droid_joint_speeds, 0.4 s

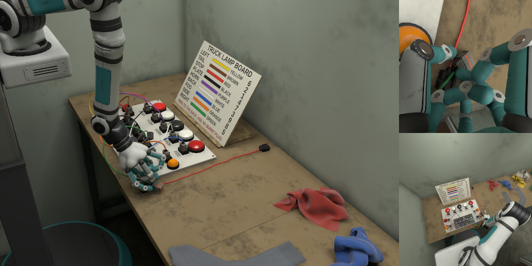R joints 60 64 127 -11 -47 71, 312 -361 34, 41 -42 -81, -55 -82 16, 28, tips 0 -34 147, 25 -10 108, -4 -5 134, -14 20 146, 20 6 93. Torso joints 876. Base. Camera -78 -1348 894, 42 73 -54, 87 -49 1

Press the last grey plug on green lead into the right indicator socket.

[0.00, 0.03, -0.03, 0.00, -0.01, 0.00, 0.82, 0.000, 0.000, 0.000, 0.000, 0.000, 0.000, 0.000, 0.000, 0.000, 0.000, 0.000, 0.000, 0.000, 0.000, 0.000, 0.000, 0.000, 0.000, 0.000]
